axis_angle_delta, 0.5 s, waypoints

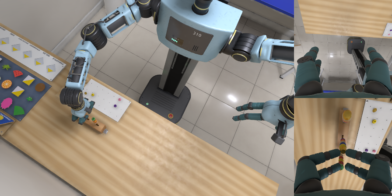R 590 -280 171, 0 0 -100, -100 -8 0, 9, tips 19 -12 109, 19 13 109, -19 12 109, -19 -12 109. L 404 341 518, 0 0 -100, 0 -100 0, 112, tips 19 66 131, 19 -66 131, -19 -66 131, -19 66 131. Base. Camera 716 68 1078, -36 -12 -93, -47 88 6

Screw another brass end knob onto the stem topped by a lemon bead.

right position: 0.9 -0.1 0.0; rotation: 0.00 0.00 -1.00 28.6; gripper: 0.0; thumb: 0.0 0.6 -0.2; index: 0.0 -0.7 -0.3; middle: 0.0 -0.7 -0.3; ring: 0.0 0.7 -0.3
left position: 0.0 0.0 0.0; rotation: -0.99 0.10 0.01 0.1
base: 0.0 0.0 0.0
